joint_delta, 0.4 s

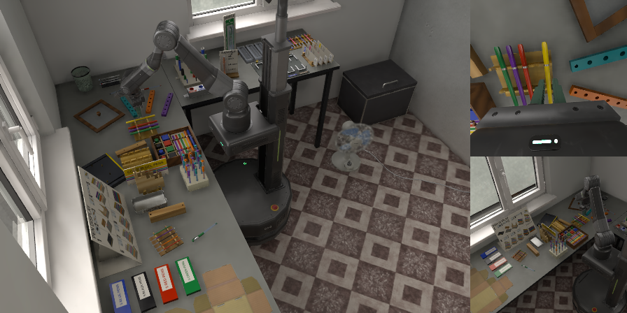R joints 29 50 83 0 47 -25, 487 -316 66, 0 0 -100, -7 -100 0, 15. Torso joints 415. Base. Camera 735 1463 1514, -28 -63 -72, -90 43 -2

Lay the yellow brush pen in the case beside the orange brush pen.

R500501503499495502500 B500500500
